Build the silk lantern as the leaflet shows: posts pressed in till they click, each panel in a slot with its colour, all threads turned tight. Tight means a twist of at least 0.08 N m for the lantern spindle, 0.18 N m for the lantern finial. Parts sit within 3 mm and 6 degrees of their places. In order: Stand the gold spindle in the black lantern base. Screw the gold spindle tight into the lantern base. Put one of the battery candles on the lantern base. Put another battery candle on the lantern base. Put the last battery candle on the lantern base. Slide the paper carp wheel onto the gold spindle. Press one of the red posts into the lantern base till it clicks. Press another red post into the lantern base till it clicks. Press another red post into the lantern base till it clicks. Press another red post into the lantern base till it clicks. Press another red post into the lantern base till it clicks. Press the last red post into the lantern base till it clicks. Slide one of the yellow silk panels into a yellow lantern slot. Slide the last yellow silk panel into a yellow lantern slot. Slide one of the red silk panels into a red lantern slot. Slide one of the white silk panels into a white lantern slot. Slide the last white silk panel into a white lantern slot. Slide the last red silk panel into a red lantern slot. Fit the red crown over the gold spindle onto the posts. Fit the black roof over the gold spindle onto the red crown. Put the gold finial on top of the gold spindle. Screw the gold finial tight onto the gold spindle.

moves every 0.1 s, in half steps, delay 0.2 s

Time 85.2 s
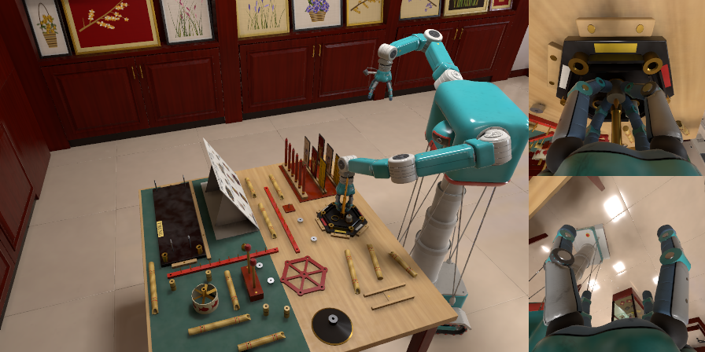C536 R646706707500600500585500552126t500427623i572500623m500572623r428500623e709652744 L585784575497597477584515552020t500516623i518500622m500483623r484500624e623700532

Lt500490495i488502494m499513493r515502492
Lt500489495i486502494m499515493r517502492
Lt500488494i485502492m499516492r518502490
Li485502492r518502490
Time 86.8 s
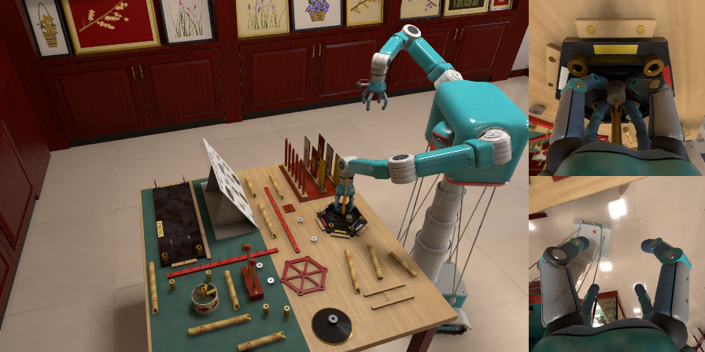C536 R628706671500600500563500578089t500446623i548500623m500548623r452500623e675642730 L585784575497597477584515552037t500525623i526500623m500475623r475500623e623700532

R451510393499472502500t500509500i488500500m500488500r512500500 L503426507
R464508417499478502500t500508500i489500500m500489500r511500500e444502427 L504402508
R478504445500486500500t500512500i495500500m500495500r505500500 L504384508
R492500474499492502500t500512500i496500500m500496500r504500500 L504376508
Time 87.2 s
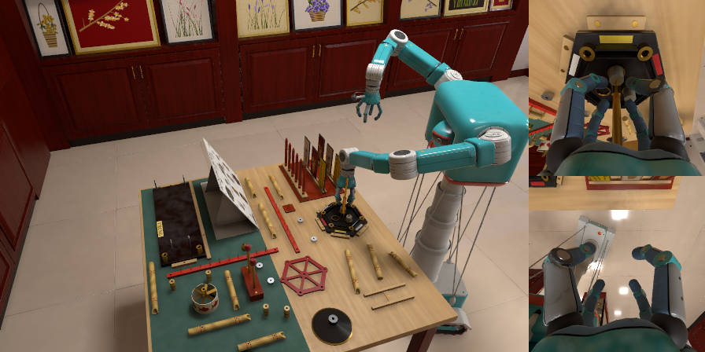C536 R617709645500600500543500590062t500457623i533500623m500533623r467500623e652643708 L585768576497597477584515552037t500525623i526500623m500475623r474500623e621690529

R499498492t500511500 L504376508
Rt500506498i486500496m500486496r514500496 L504376508
Rt500502500i499500500m500499500r501500500 L504378508
Rt500506499i492500498m500492498r508500498 L505378506501496498500
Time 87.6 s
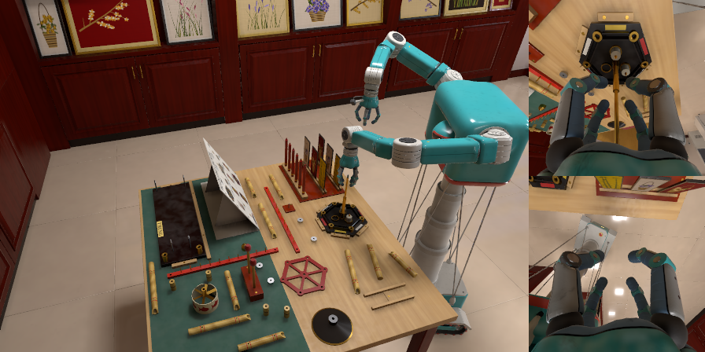C536 R615709642500600499540501592043t500470623i527500623m500527623r473500623e650643705 L586742578497597477584515551037t500525623i526500623m500475623r474500623e620675526

Rt500501501i505500502m500505502r495500502 L513380507502490501500
Ri504500501m500504501r496500501 L529390504508468506500
L549410501514444508500
L561444494517426510500
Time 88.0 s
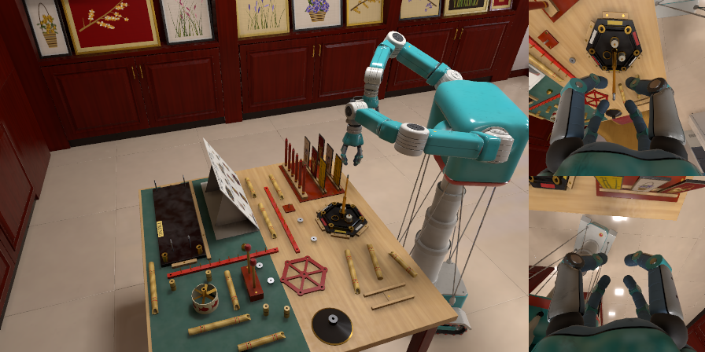C536 R615709642500600499540501592040t500473623i526500623m500526623r474500623e650643705 L589717579497598480578515561037t500525623i526500623m500475623r474500623e622662524

L565474492519418508500
L566490491518418506500
L560496492518422503500
L549498493514438501500
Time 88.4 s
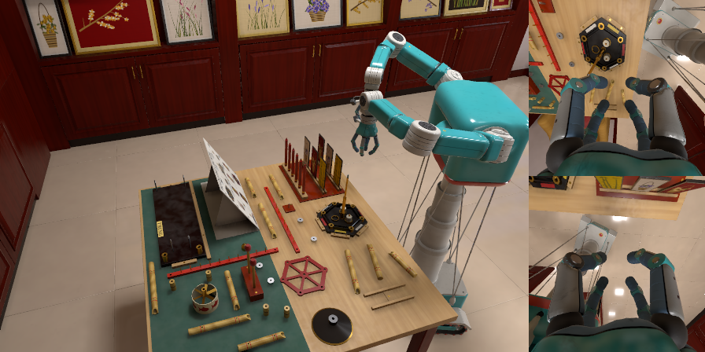C536 R615709642500600499540501592042t500472623i528500623m500528623r472500623e650643705 L602709578499600492531508595037t500525623i526500623m500474623r474500623e625657512

L534498495510458500500
L517498497506480499500
L504498501501494498500
L502498501
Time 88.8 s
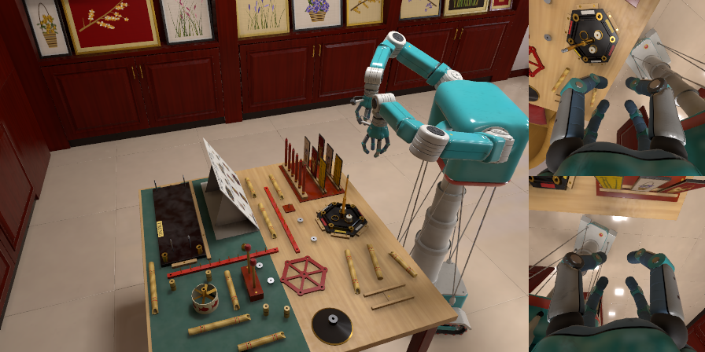C536 R615709642500600499540501592042t500472623i528500623m500528623r472500623e650643705 L609709577500600500498500600037t500525623i526500623m500474623r474500623e628657506

hold
hold
hold
B499500498
B498500490
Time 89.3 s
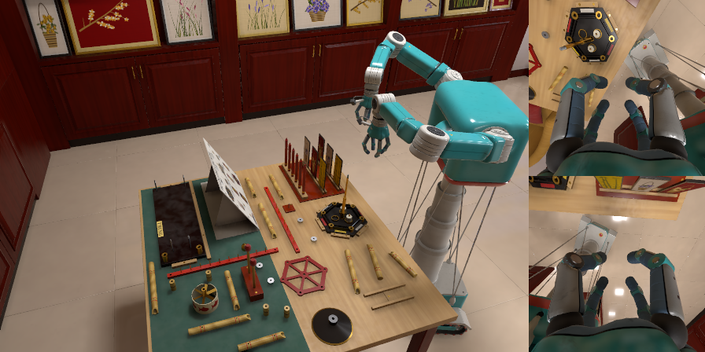C536 R615709642500600499540501592042t500472623i528500623m500528623r472500623e650643705 L609709577501600500498500600037t500525623i526500623m500474623r474500623e627657506

B496500478
B494500466
R506496502 B491499457
L503498502 B489497448
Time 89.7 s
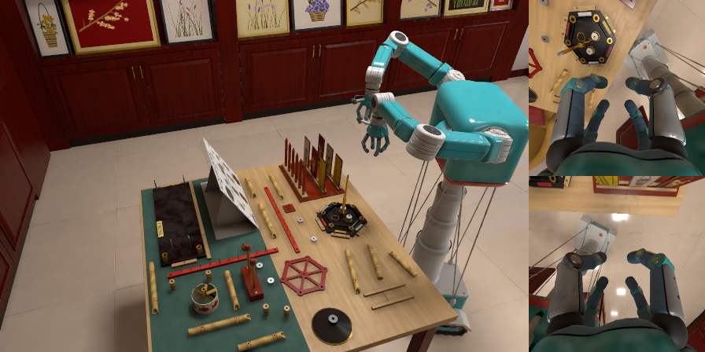C536 R619709646500600499545501589042t500472623i528500623m500528623r472500623e657643707 L610709582501600500503500600037t500525623i526500623m500474623r474500623e624657510

R502498501 L502498501 B488496437
R501498503 B487495427
L501498503 B486493419
B485491412
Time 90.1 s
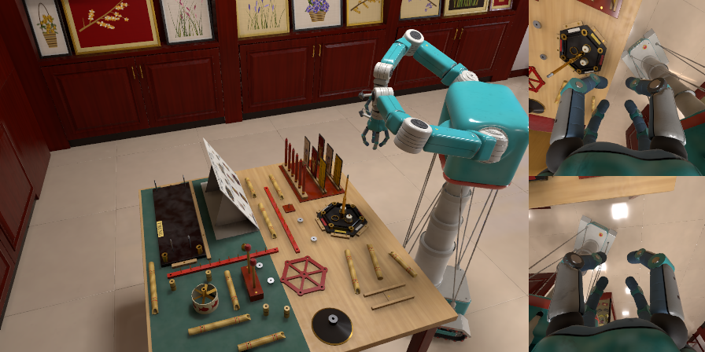C536 R632709658500600499558501582042t500472623i528500623m500528623r472500623e679643712 L613709596501600500518500598037t500525623i526500623m500474623r474500623e616657522

B485490404
R502498501500502500500 B485488397
B485486396
L500498502 B486484398
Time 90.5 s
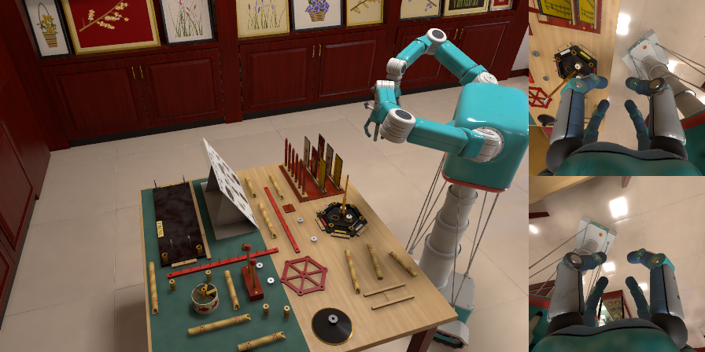C536 R649709668499600500571501570042t500472623i528500623m500528623r472500623e700643714 L619709610501600500535500594037t500525623i526500623m500474623r474500623e610657535

R500496498 B487481402
B488479411
B489477419
B490475429
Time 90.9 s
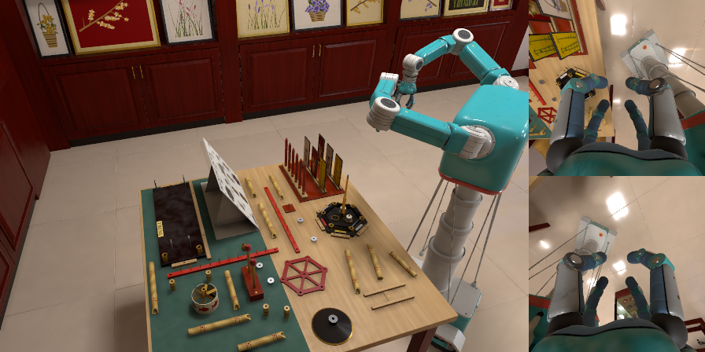C536 R672709679499600500586501550042t500472623i528500623m500528623r472500623e737643711 L630709631501600500557500582037t500525623i526500623m500474623r474500623e603657563

L500498498 B492473442
B494471455
R498498500 L500498500 B495469473
L498498498 B498468489
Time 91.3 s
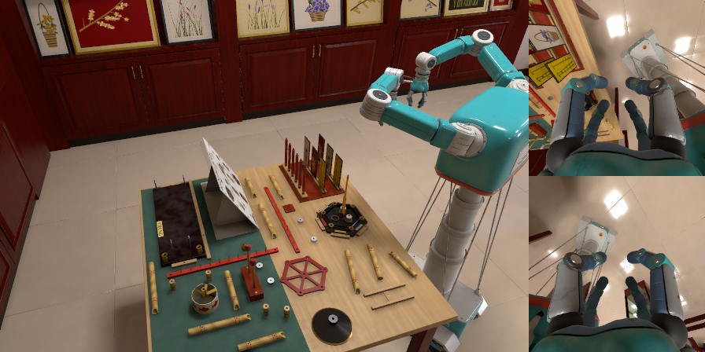C536 R687709684499600500593501537042t500472623i528500623m500528623r472500623e755643706 L637709642500600500568500573037t500525623i526500623m500474623r474500623e601657579

R499496494502498500500 B504467491
R502498500 B513466501
B522466508
B531466504
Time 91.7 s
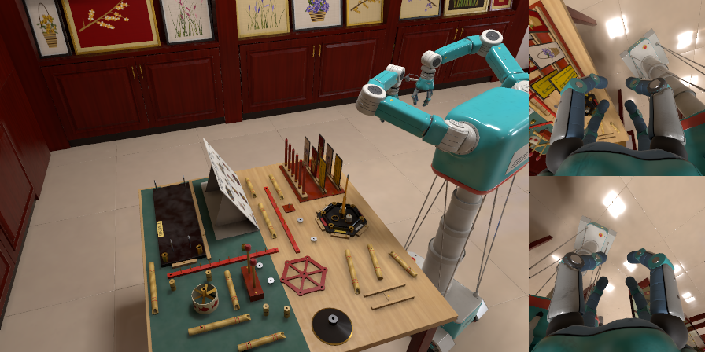C536 R691709689499600501595501531043t500472623i528500623m500528623r472500623e760643706 L639709650500600500573500568037t500525623i526500623m500474623r474500623e598657590

L498498498 B539467499
B546466494
B552466491
B558466489
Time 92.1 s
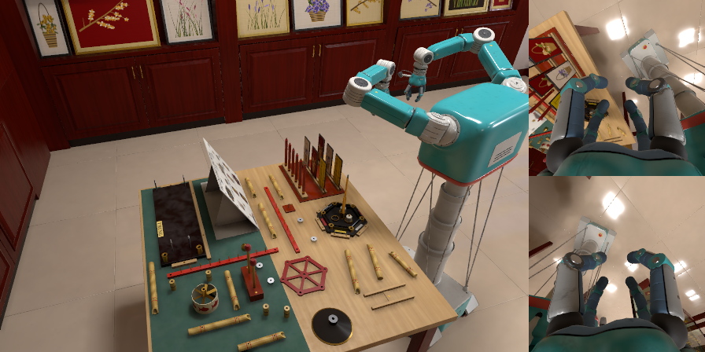C536 R686709706499600501597500525043t500472623i528500623m500528623r472500623e757643718 L632709670500600500577500564037t500525623i526500623m500474623r474500623e587657612

L499500502 B563466486
B566465484
B567465483
B567465484
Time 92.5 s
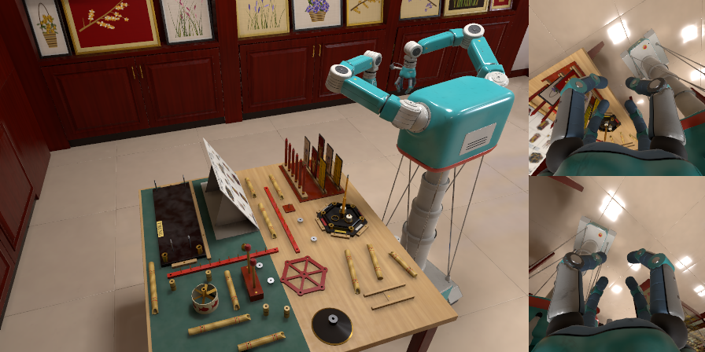C536 R681709732499600501599500515043t500472623i528500623m500528623r472500623e753643737 L624709703500600500583500555037t500525623i526500623m500474623r474500623e574657650

B566464485
B564464487
B561464489
B555463492
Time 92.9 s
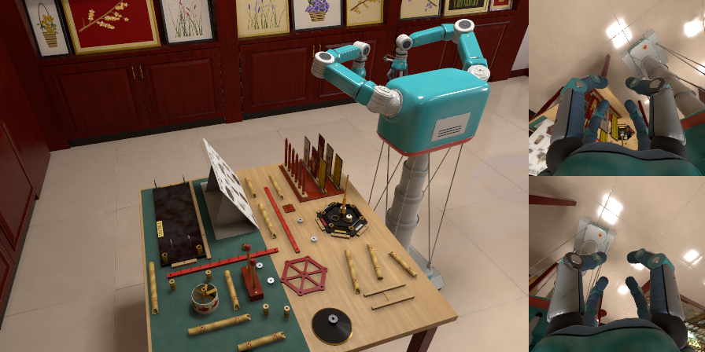C536 R679709761500600501600500504043t500472623i528500623m500528623r472500623e751643758 L619709738500600499589500546037t500525623i526500623m500474623r474500623e563657691

B549463495
R502494492500500500500 B542463499
B534462504
B526462508
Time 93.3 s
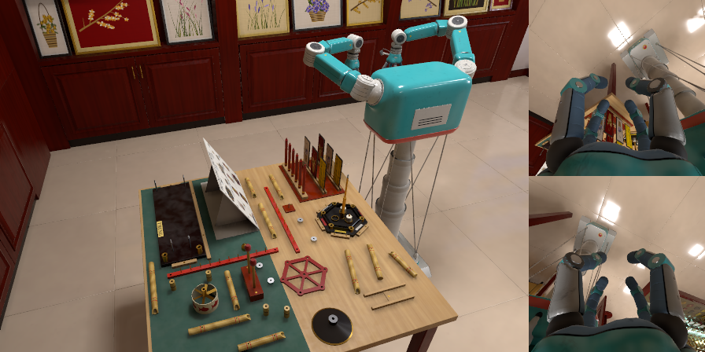C536 R680709781500600500600500497043t500472623i528500623m500528623r472500623e751643770 L617709763500600499592500539037t500525623i526500623m500474623r474500623e559657716

R501496494 B517461513
B508461518
B503460522
B503461515
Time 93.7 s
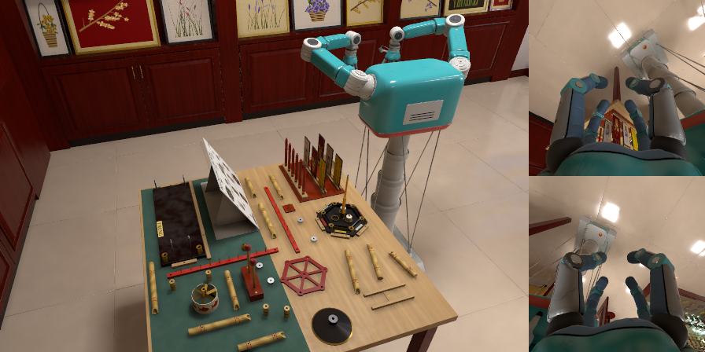C536 R679709792500600500600500494043t500472623i528500623m500528623r472500623e750643780 L617709774500600499593500537037t500525623i526500623m500474623r474500623e556657732

B506463506
B510462513
B514462524
B518463531
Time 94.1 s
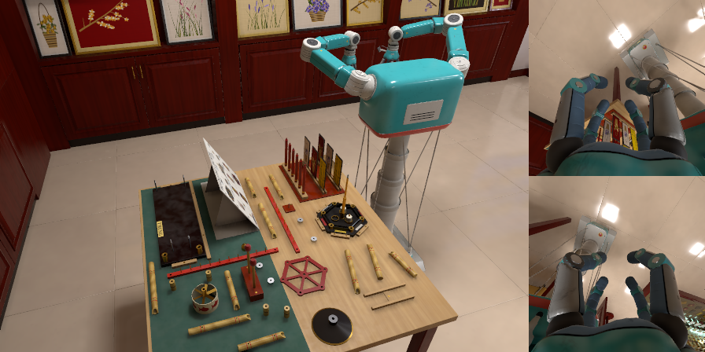C536 R679709793500600500600500494043t500472623i528500623m500528623r472500623e750643783 L616709776500600499593500537037t500525623i526500623m500474623r474500623e556657735

B521463537
R500498500 B524464542
L499498498 B527465545
B531467548
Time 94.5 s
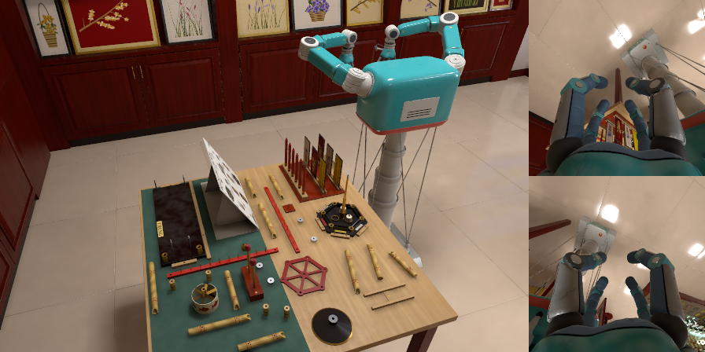C536 R674709802500600500600500496043t500472623i528500623m500528623r472500623e746643793 L612709783500600499592500539037t500525623i526500623m500474623r474500623e553657740

B534468550
B536470552
B539472553
B542474555
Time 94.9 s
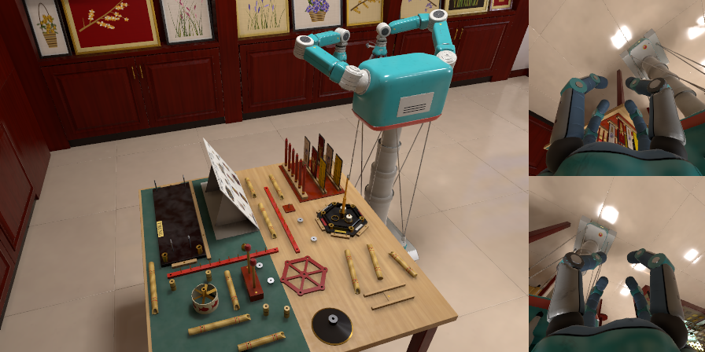C536 R665709813500600500600500502043t500472623i528500623m500528623r472500623e738643805 L604709791500600499590500543037t500525623i526500623m500474623r474500623e548657745

B545476557
B547478559
B549481561
R499498498 B551483562
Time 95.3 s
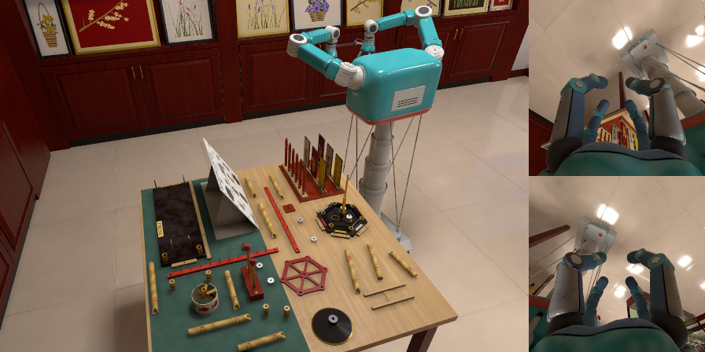C536 R649709832500600500599500511043t500472623i528500623m500528623r472500623e720643834 L590709805500600500586500551037t500525623i526500623m500474623r474500623e537657754

B553486563
L499498498 B555488565
R498498501 B557491566
B560494567
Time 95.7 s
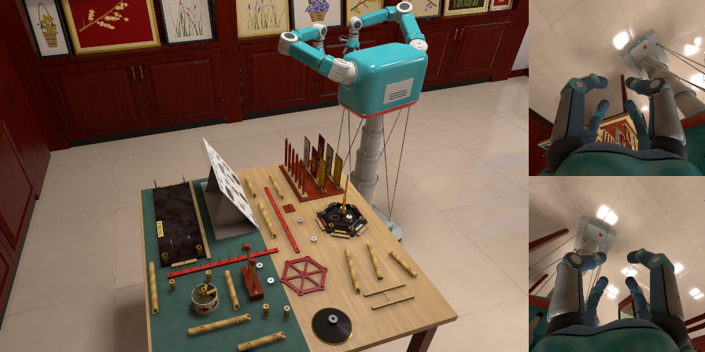C536 R628709851500600500598500521043t500472623i528500623m500528623r472500623e699643860 L572709818500600500580500560037t500525623i526500623m500474623r474500623e525657762

B562497569
L498498501500498500500 B563500569
B565503566
B567506560
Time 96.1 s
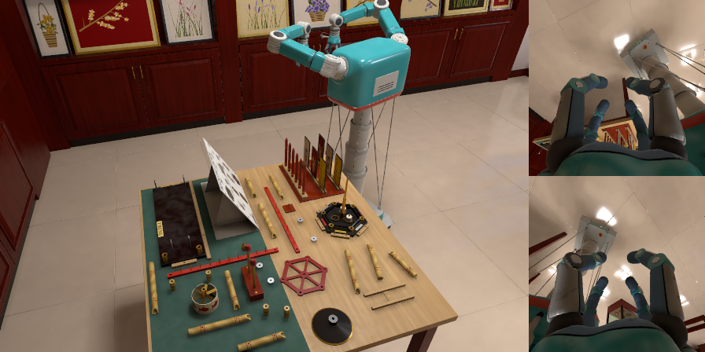C536 R599709871500600500594500534043t500472623i528500623m500528623r472500623e669643889 L549709830500600500570500571037t500525623i526500623m500474623r474500623e510657768

B570508553
B572509546
L498498500 B573510540
B574511535
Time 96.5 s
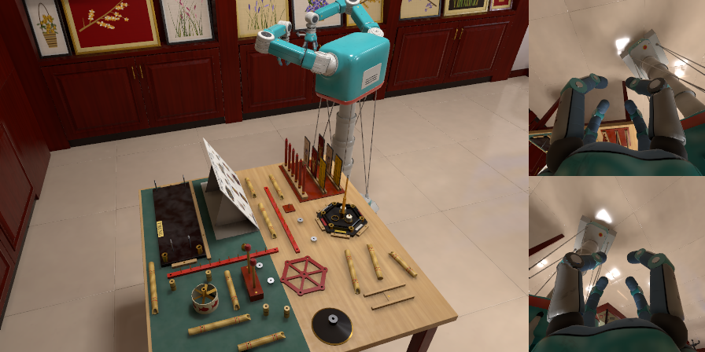C536 R562709885500600500586500551043t500472623i528500623m500528623r472500623e627643916 L520709836500600500556500583037t500525623i526500623m500474623r474500623e493657768

B576512529
B576512526
R500498500 B576513526
B578514526
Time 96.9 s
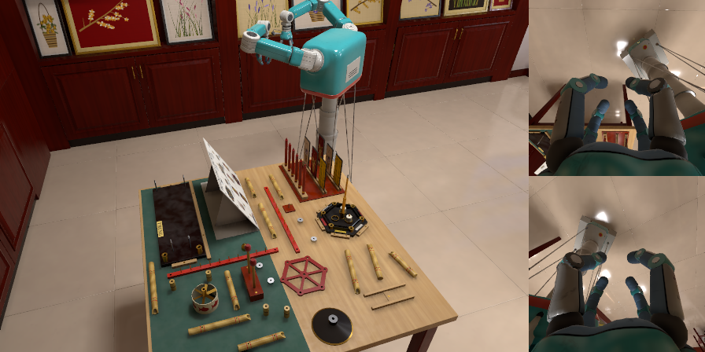C536 R528709895500600500578500562043t500472623i528500623m500528623r472500623e593643932 L493709840501600500544500590037t500525623i526500623m500474623r474500623e478657769

B579514526
B580515527
B580515527
B579516526
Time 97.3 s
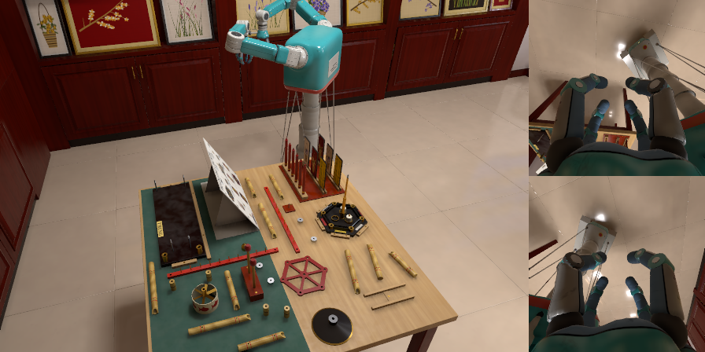C536 R483709902500600500567500574043t500472623i528500623m500528623r472500623e536643951 L457709843501600500529500596037t500525623i526500623m500474623r474500623e452657770

B578516525
B578517525
B577517525
B576518525
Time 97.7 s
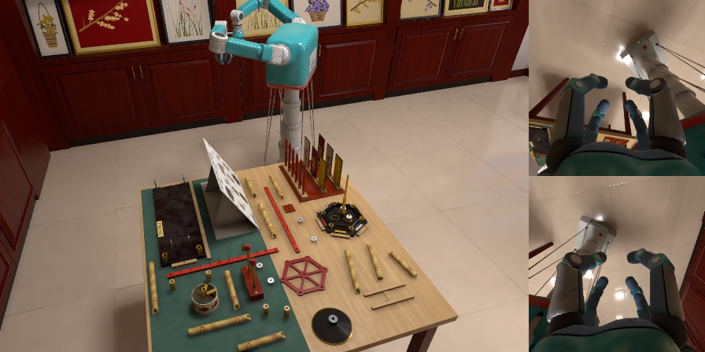C536 R443709903500600500556500583043t500472623i528500623m500528623r472500623e488643959 L425709840500600500515500599037t500525623i526500623m500474623r474500623e430657767

B575518524
B574519523
B572519523
B571520523
